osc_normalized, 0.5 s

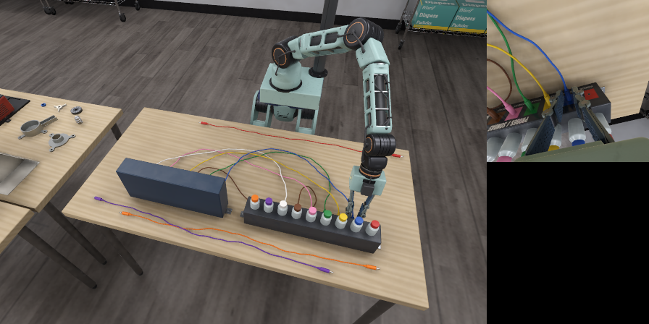R 590 343 60, 29 0 -96, 1 100 0, 22. Base. Camera 1171 133 936, -63 -19 -75, -26 96 -3

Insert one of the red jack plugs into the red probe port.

[-0.160, 0.040, 0.185, 0.002, -0.001, 0.198, 0.68, 0.000, 0.000, 0.000]
